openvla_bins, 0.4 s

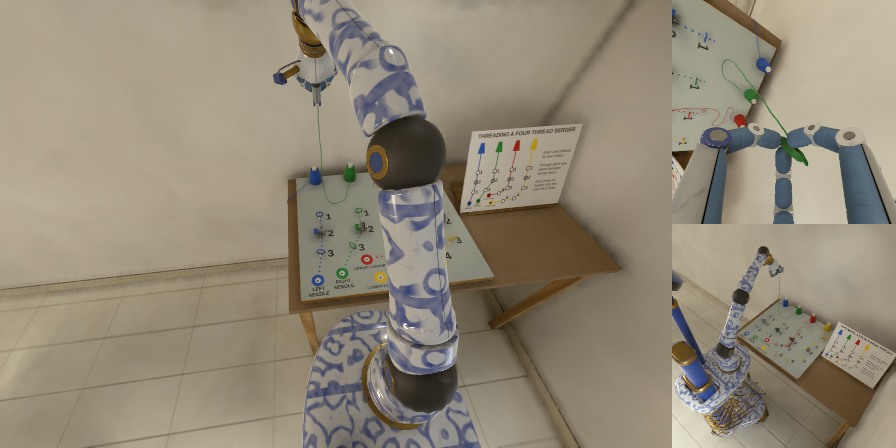R -53 -348 640, -6 10 99, -8 -99 9, 10, tips 0 -12 132, 11 6 132, -12 6 132. Base. Head -6 51. Camera 1491, 0 -62 -78

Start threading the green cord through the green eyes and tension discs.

128 108 103 128 128 128 13 128 128 128 128 128 128 128 128 128 128 128 128 128 128
